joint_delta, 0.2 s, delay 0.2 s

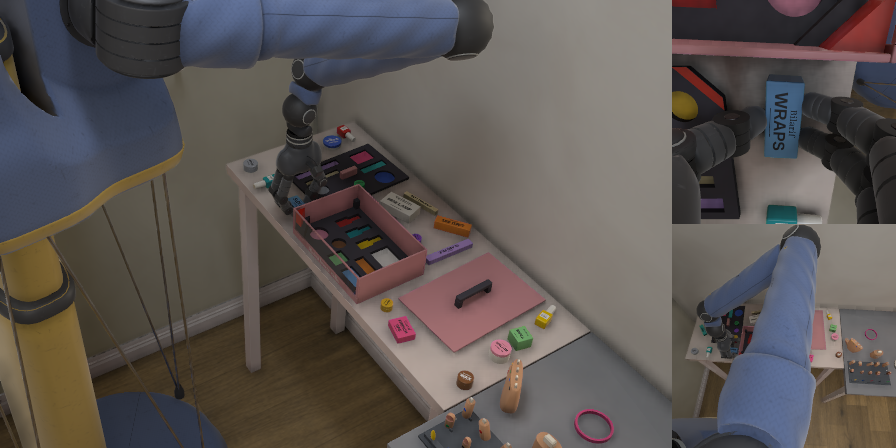R joints 81 18 -127 110 -56 -21 7, 538 -33 34, 0 -1 -100, -99 15 0, 24, tips 0 -25 176, 15 22 178, -15 22 178. Torso joints 930. Camera -453 -1245 1325, 51 56 -65, 76 -65 4

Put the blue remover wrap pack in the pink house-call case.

R501476515490484511519485t500509497i500493498m500494499
